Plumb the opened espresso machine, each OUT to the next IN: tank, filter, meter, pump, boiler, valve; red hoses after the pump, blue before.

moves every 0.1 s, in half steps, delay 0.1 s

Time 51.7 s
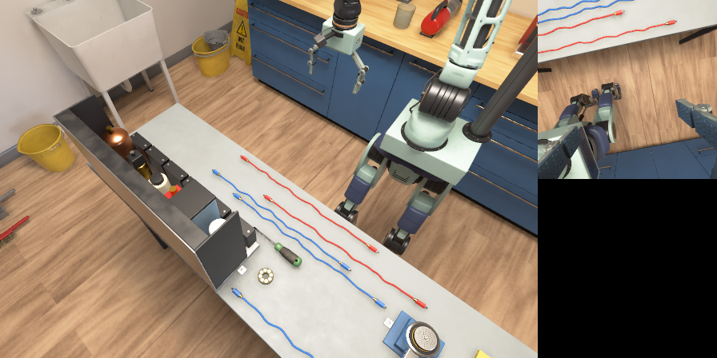C555 R546651444499600500422499563138e633569450

hold
B500499500
B502496499
B503491499
B505486498
B506482498
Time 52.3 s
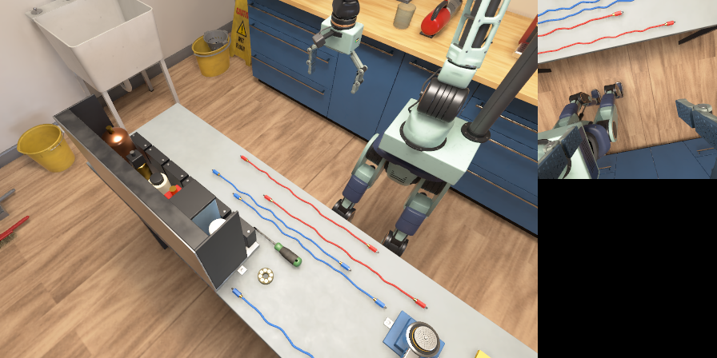C555 R544651445499600500423499563138e632569451

B508478497
B509474497
B510472497
B512468496
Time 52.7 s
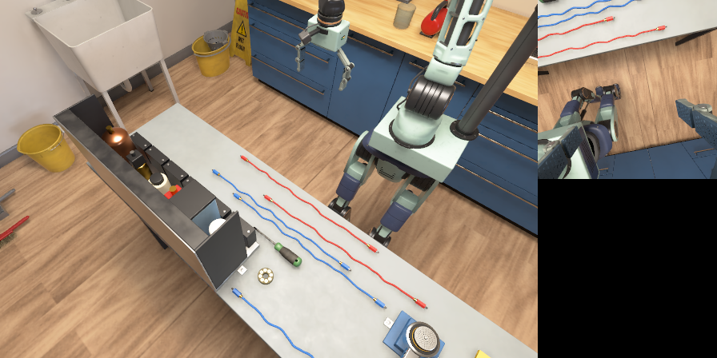C555 R535651449499600500423499564138e623569454

B512466496
B513464495
B513464495
B514462495
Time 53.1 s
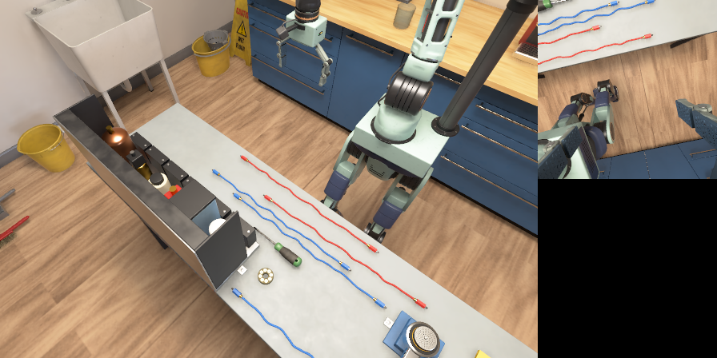C555 R519651456499600500424499565138e605569460

B514462496
B513463496
B513463495
B512465495
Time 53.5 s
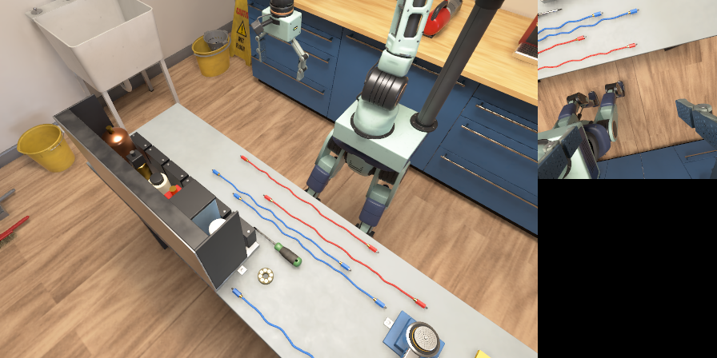C555 R505651462499600500425499566138e592569465

B512467496
B511469496
B510472497
B509475497
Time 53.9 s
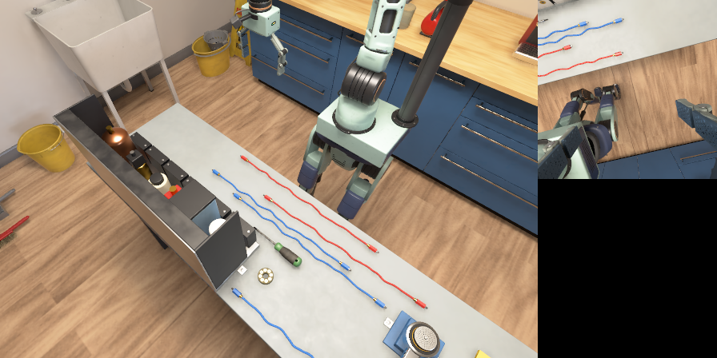C555 R489651470499600500426499567138e575569472

B508479497
B506483498
B504488499
B503492499
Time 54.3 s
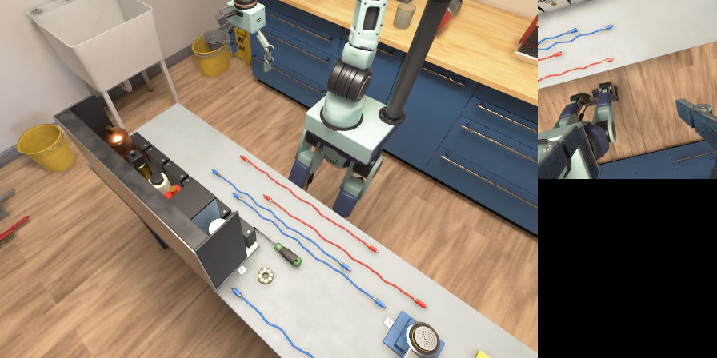C555 R481651474499600500426500567138e568569475

hold
hold
hold
hold
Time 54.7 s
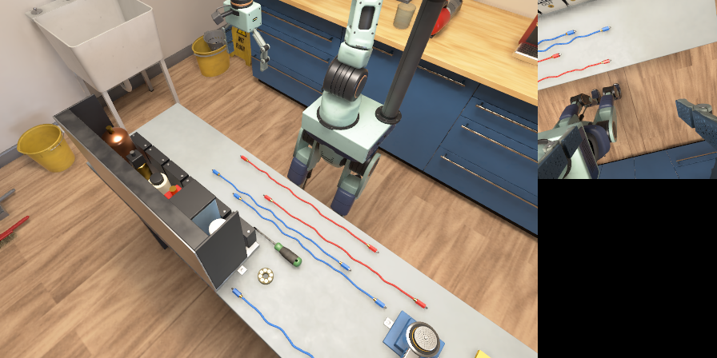C555 R479651474499600500426499568138e567569475

hold
R498508492500504500460
R497518482499510502460
R494532466498520503460
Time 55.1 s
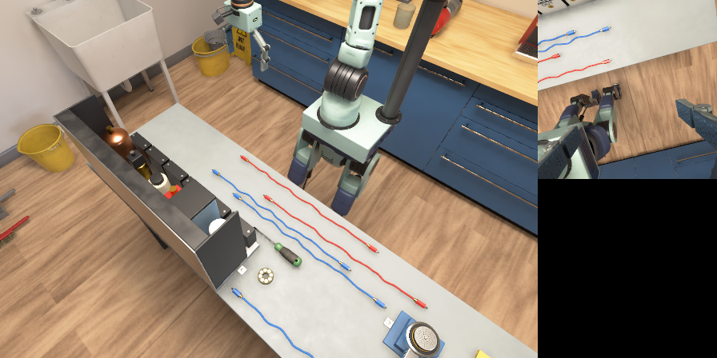C555 R479652473499600500428499569136e567569474

R495546453496528502460e491498495
R491558439495534504460e485498498
R489564431497540505460e480496491
R490568430497542505460e476494482
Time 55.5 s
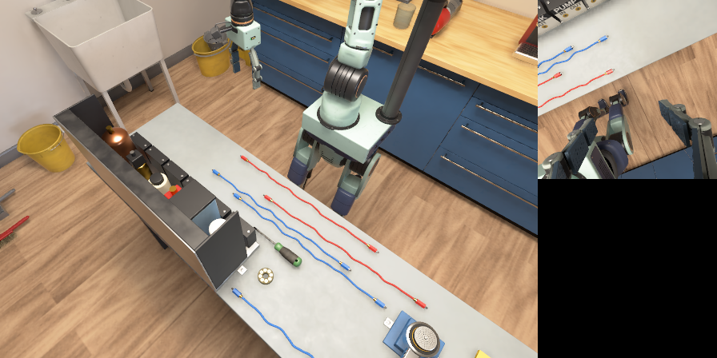C555 R478661464497600498442500581092e564569473

R488568429496542507460e471492474
R488570429497542510469e466492467
R488568429498542508500e465492448
R488568429498542508500e460492424
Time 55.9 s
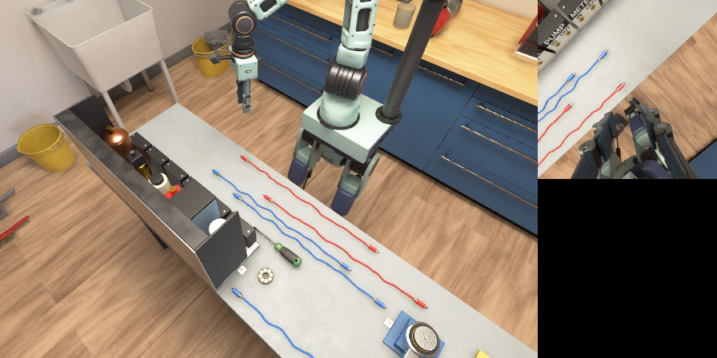C555 R475676448492600498471499596034e557567466

R486568428498542508500
R488568429499542509500
R488570429499544509500
R486568428499542509500
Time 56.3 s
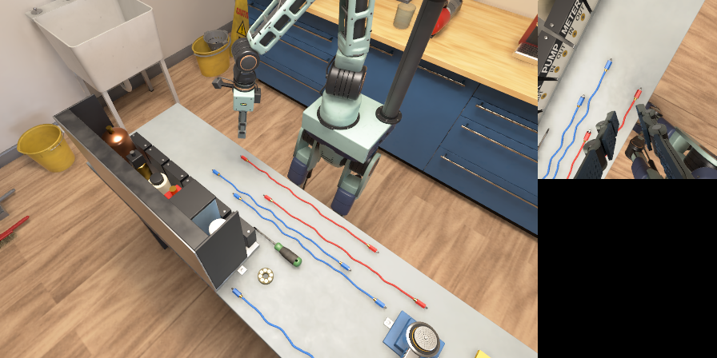C555 R472693431486599502506499600032e546567440

R486570428499542509500
R486570428500542507500
R487566430500542507500
R488566429502542508500
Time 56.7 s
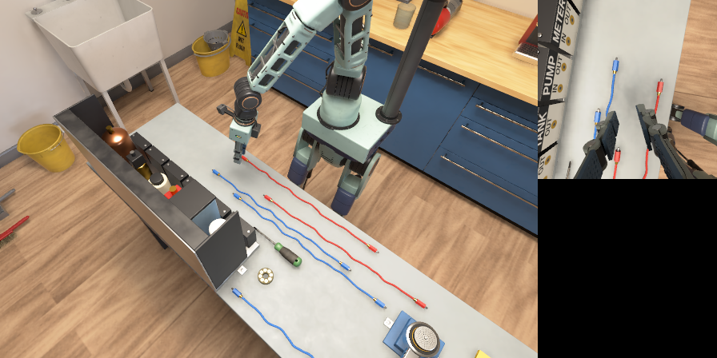C555 R470707417482598507533499594032e540573420

R489560431502538508500
R490548441501532505500
R491540451500526504500
R495526465501518503500
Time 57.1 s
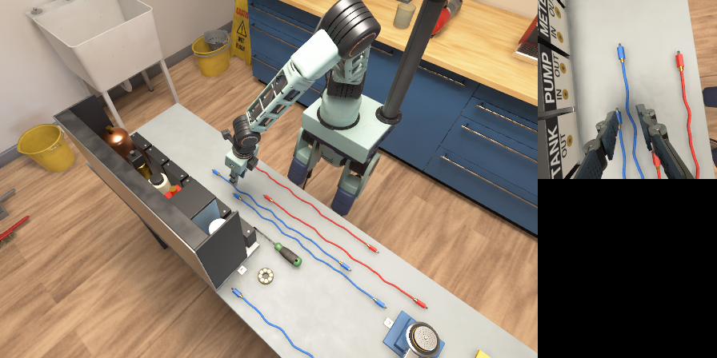C555 R468720403481597515559499581032e538585397

R496514479501510503500
R499506490499504502500
hold
hold
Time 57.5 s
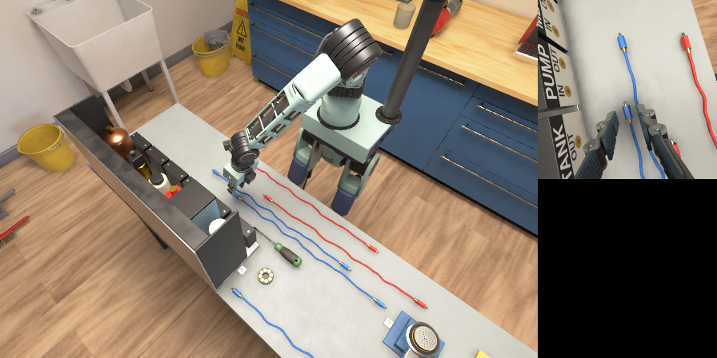C555 R467724397481597518566500575032e539591390

hold
R500502500
R498506499
R497510498
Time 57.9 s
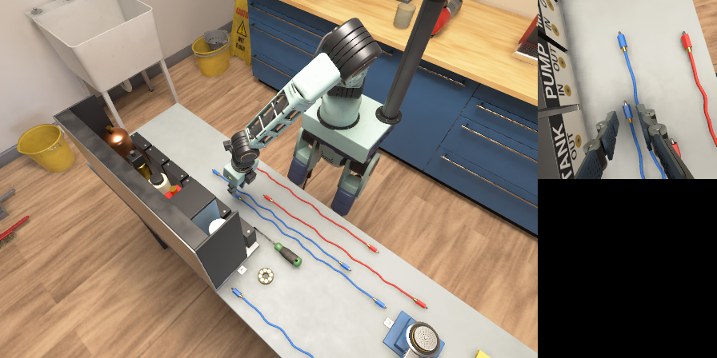C555 R467724397481597517566500575032e539591391

R498510496
R498510496
R498510496
R498512496
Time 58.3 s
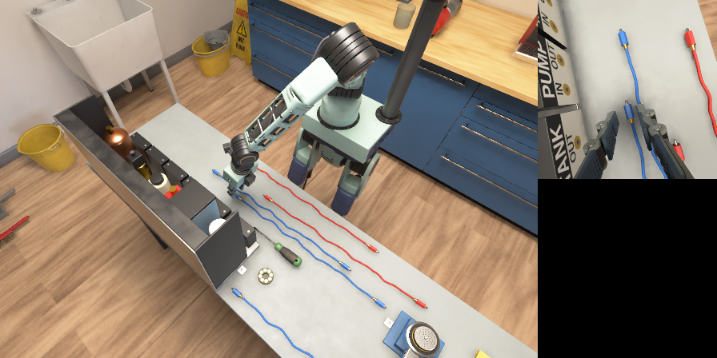C555 R466726396481597517566500575032e537592390

R499512497
R498510499500498500500
R499510497
R498510496
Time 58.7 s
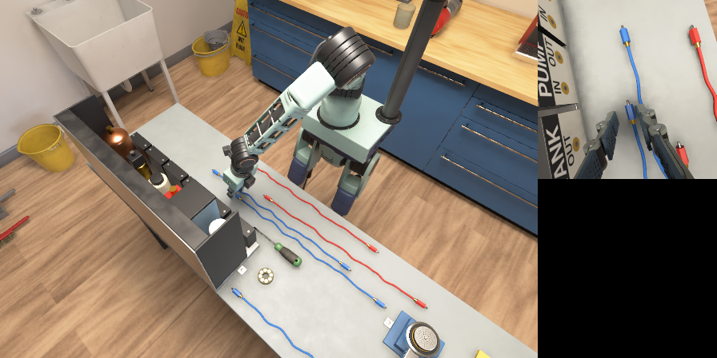C555 R466729396481597517566500575032e536594389

R498510496
R498510496497500501500
R499512497
R498512499
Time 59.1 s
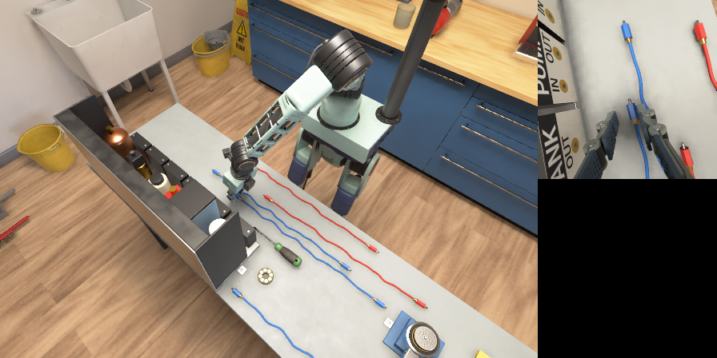C555 R465731395480597516566501575032e534595388

R500512500
R500510500
R500510500
R498512499
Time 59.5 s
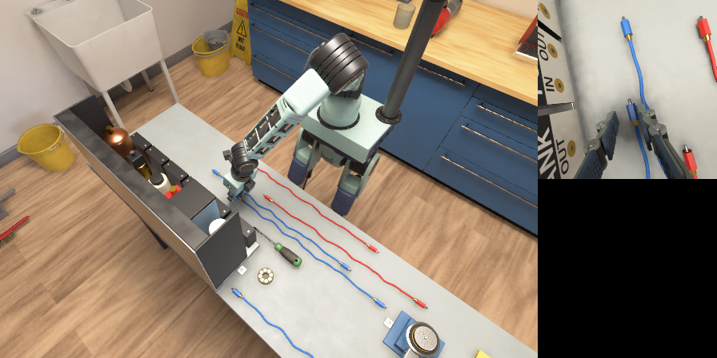C555 R465734395480597516566501575032e533596387

R498512499
R501510498
R502496501
hold
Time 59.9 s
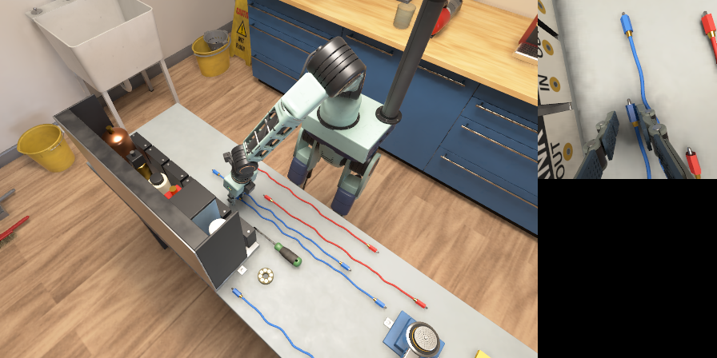C555 R465736395480597516566501575032e532598386

hold
hold
hold
hold
R499500497500500500468
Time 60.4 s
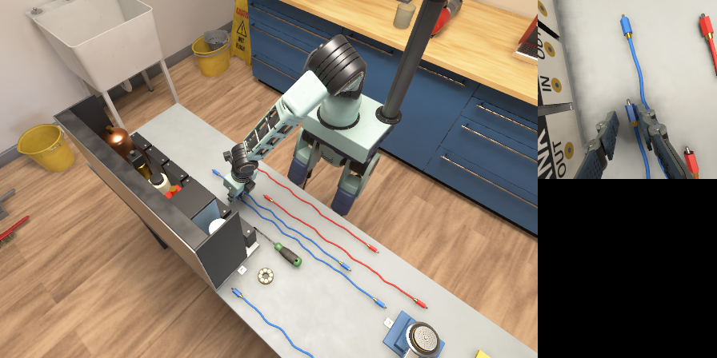C555 R465735395480597516566501575032e532597387

hold
R500500500
hold
hold
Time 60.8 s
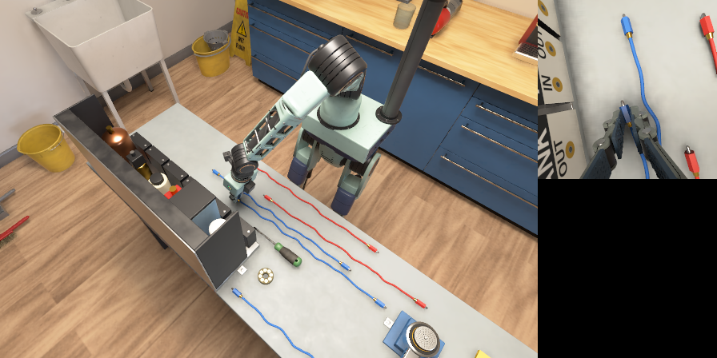C555 R465734395480597516566501575010e532597387

hold
hold
hold
hold
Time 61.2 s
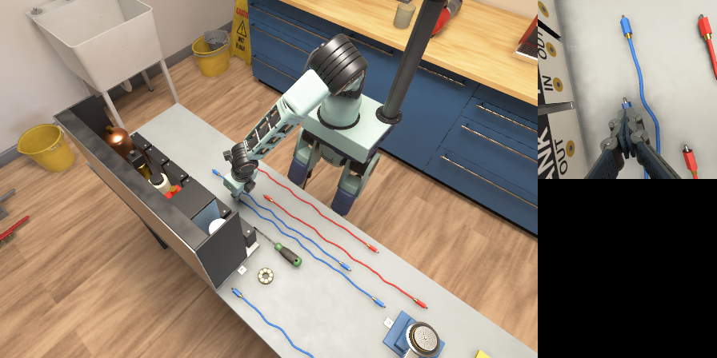C555 R465734395480597516566501575000e533597387

hold
R498504499500498500524
R498500499
R501494503
R501488505
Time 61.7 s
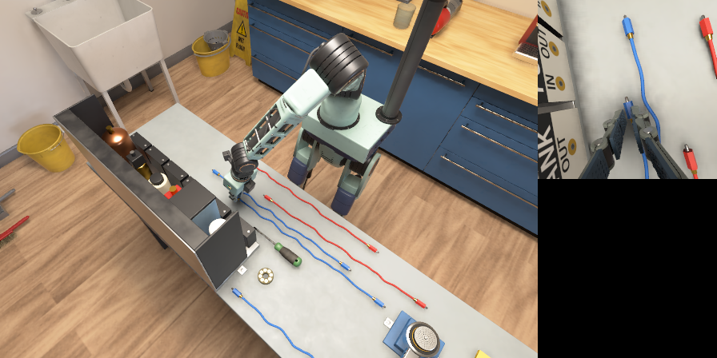C555 R465733395480597516565501576022e533597387

R501482505
R502482504
R503486502
R502492501
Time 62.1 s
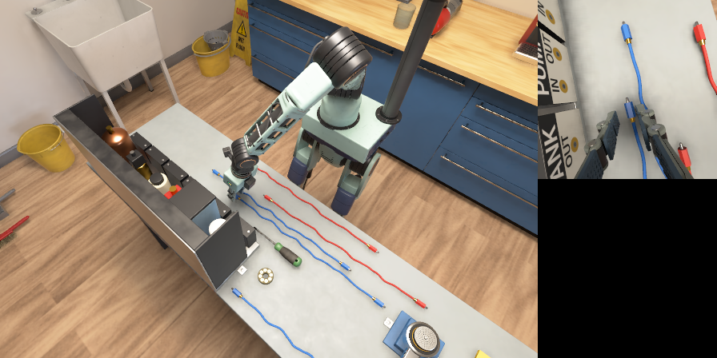C555 R466730396480597516565501576030e534594389

R502496501
hold
hold
hold
R497502501500502500496
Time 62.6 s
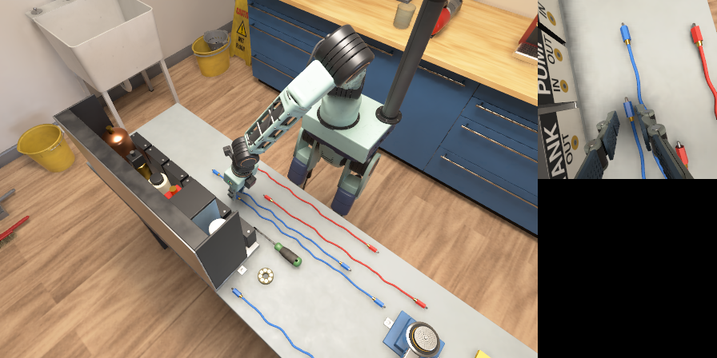C555 R466729396480597516565501576030e535593389

R496508502
R498510503502500501500
R499510502
R499510502
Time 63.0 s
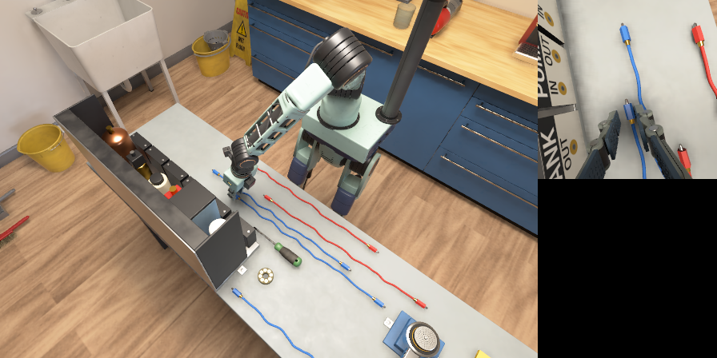C555 R466731396480597517565501576026e535594389

R498512503
R499512502
R499512502
R499512502
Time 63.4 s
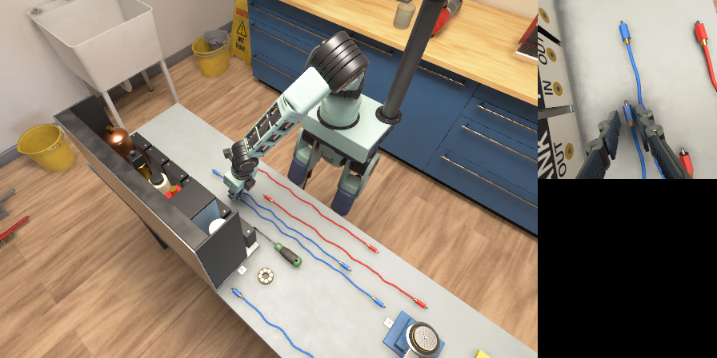C555 R465733397480597517565501576026e533596387

R500512500
R501510498
R500510500
R500510500
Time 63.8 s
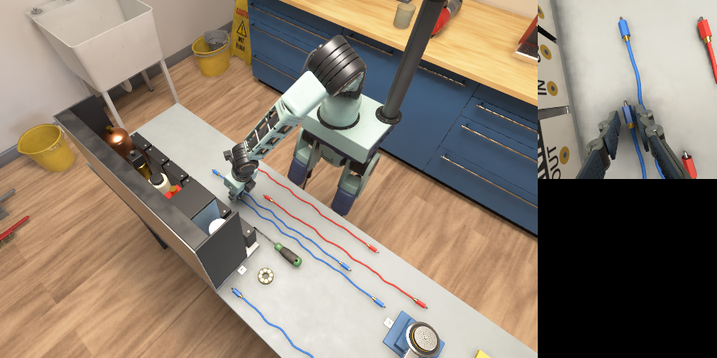C555 R465736397480597517565501576026e531598387

R500512500
R500500500
hold
hold
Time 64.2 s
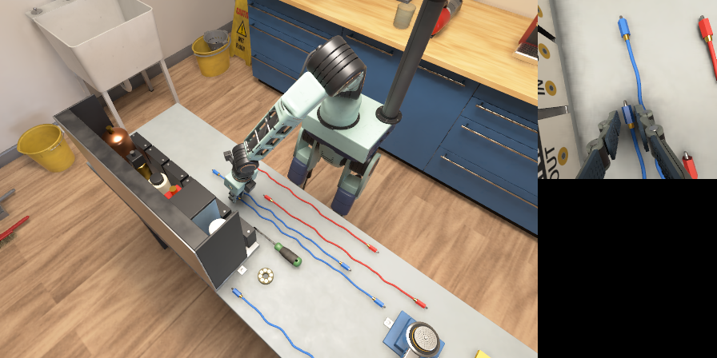C555 R465736397480597516565501576026e531598387

hold
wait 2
R500500500500500500474
hold
hold
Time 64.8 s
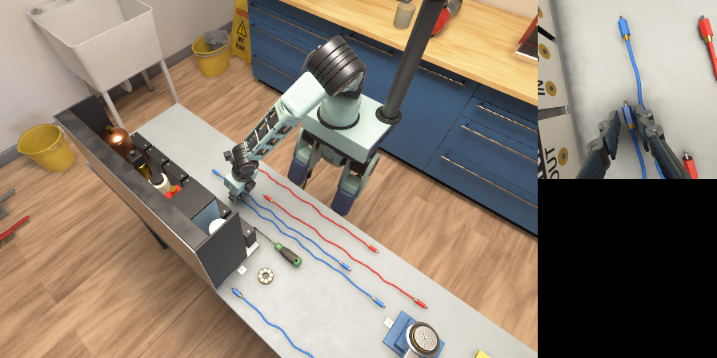C555 R465736397480597516565501576023e531598387

hold
hold
hold
hold
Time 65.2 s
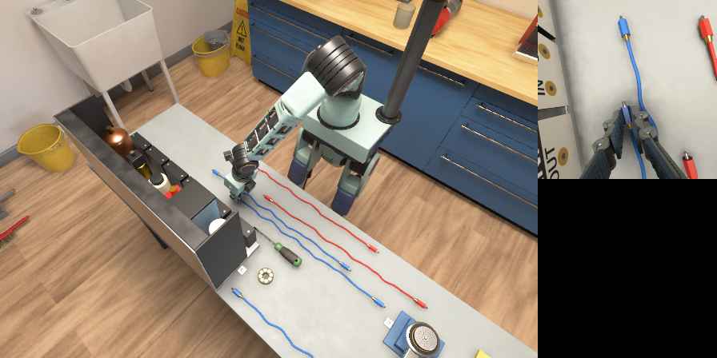C555 R465736397480597516565501576014e531598387

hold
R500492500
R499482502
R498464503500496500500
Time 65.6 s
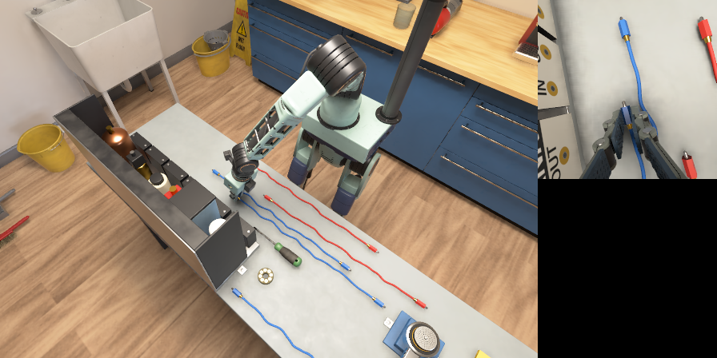C555 R465735397480597516565501576013e532597387

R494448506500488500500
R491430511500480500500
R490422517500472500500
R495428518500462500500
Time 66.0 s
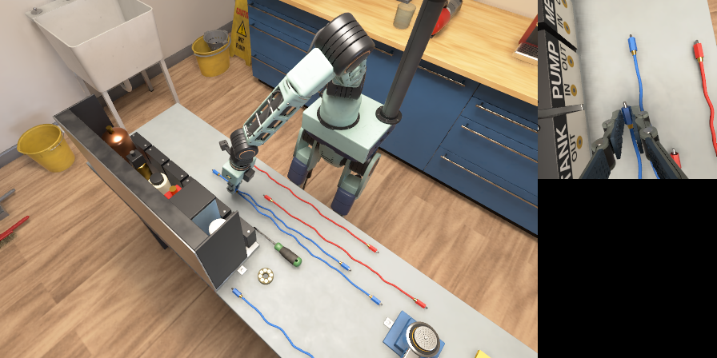C555 R464722399478597514557501582015e535590393

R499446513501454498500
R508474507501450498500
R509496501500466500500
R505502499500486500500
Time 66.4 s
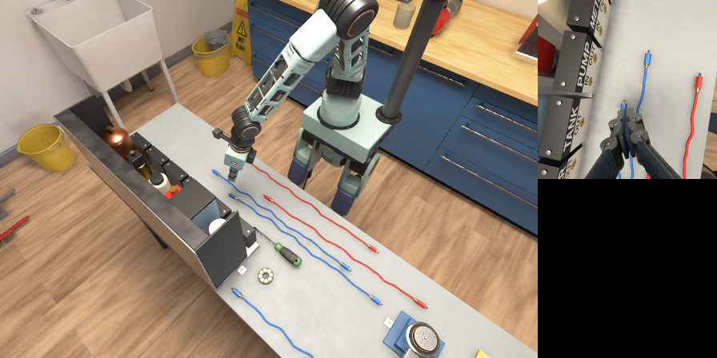C555 R464713401475597506526501597000e538579408

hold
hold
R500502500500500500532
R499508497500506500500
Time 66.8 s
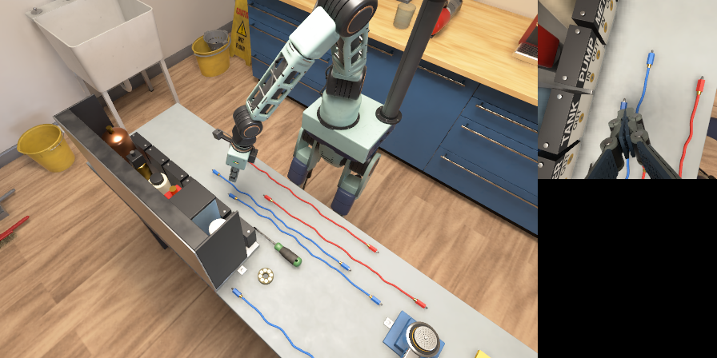C555 R465713401475597505523501597000e537578410

R498516496500512500500
R493530492500522500500
R493542489500532500500
R492548486502536501500
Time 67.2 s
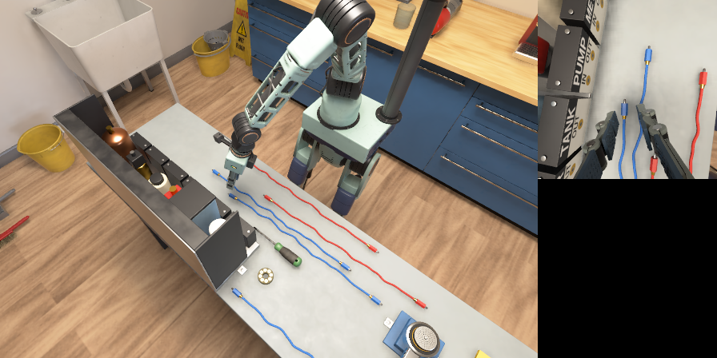C555 R464719399476597509538501592032e535583402

R494546487502534501500
R493534492500526500500
R496522495499516502500
R498510496499508502500
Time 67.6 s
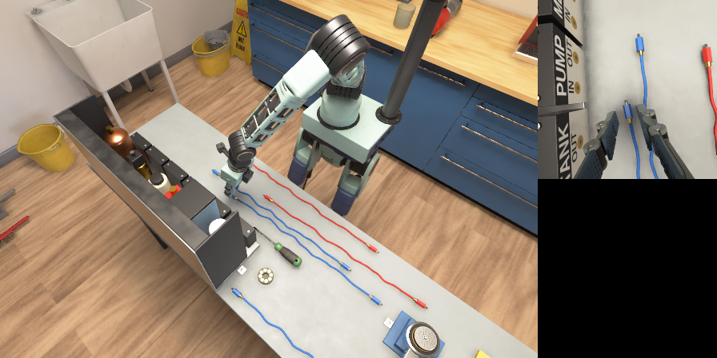C555 R462726397478597514555500584032e533590393

hold
hold
hold
R502510501
R502522501500502500500
